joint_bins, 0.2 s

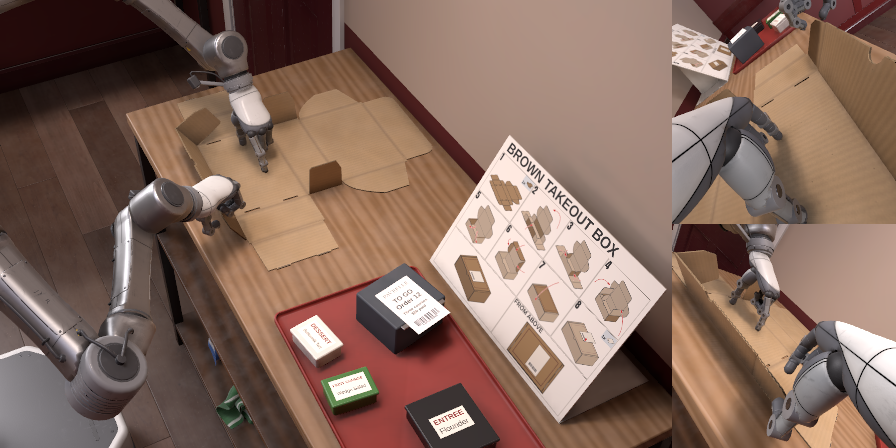R joints 25 60 -49 135 15 -57 55, 552 -186 63, 27 13 -95, 86 41 30, 21, tips 15 25 122, 17 77 123, 7 47 80, -11 43 71. L joints 93 32 -129 68 5 32 85, 693 15 17, 1 -1 -100, -12 99 -1, 62, tips 10 3 133, 16 -103 135, 7 -47 72, -11 -45 64. Torso joints 714. Base. Camera 163 -1462 1333, 32 64 -70, 89 -45 -1

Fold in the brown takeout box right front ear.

128 121 126 111 126 139 123 52 128 128 128 128 128 128 128 128 128 128 128 128 128 128 128 128 128 128 128 114 128 130 128 129 126 128 128 128 128 128 129 129 128 128 128 128
